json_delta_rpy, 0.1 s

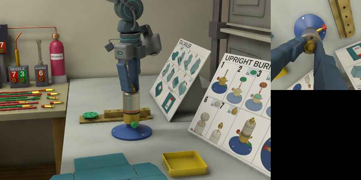R 646 -132 154, 8 3 -100, 91 42 8, 25. Base. Camera 98 -1012 427, 52 82 -26, 84 -54 -1

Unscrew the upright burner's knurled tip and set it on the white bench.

{"arm": {"position": {"x": -2.0, "y": 1.7, "z": 0.0}, "rotation": {"roll": 0.0, "pitch": 0.0, "yaw": 11.3}, "grip": 0.00}}
